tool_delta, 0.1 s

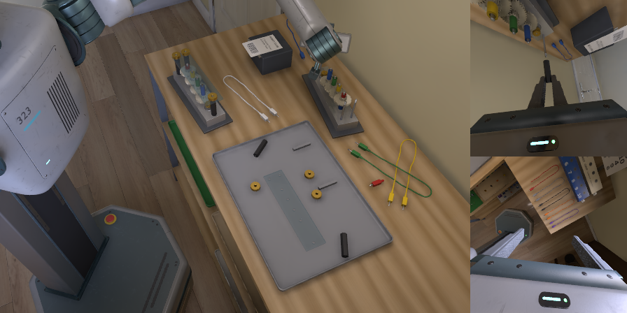R -312 562 39, 0 100 0, -26 0 -97, 128. L 253 817 1046, 21 53 82, -97 0 24, 16. Base. Camera 1789, -2 80 59, 100 2 0

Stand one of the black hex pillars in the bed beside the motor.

R500500500500500500500 L503500513503496502484 B500500500
